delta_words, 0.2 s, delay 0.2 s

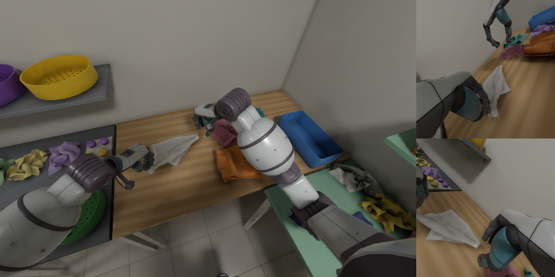R -19 541 488, -4 100 6, -62 -7 78, 35, tips 21 30 153, 30 86 155, 6 86 154. L -259 608 339, 3 99 13, -27 14 -95, 0, tips 24 -57 152, 30 -75 153, 8 -66 156. Base. Head -7 51. Camera 695, 0 78 63, 100 0 0

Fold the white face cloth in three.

R left 52 down 30 near 37 tipnear 1 tipright 1 open 1t500500500i500500500m500500500 L left 24 up 5 away 21 tipnear 1 cw 4t501470485i499517493m499515492 B500500500
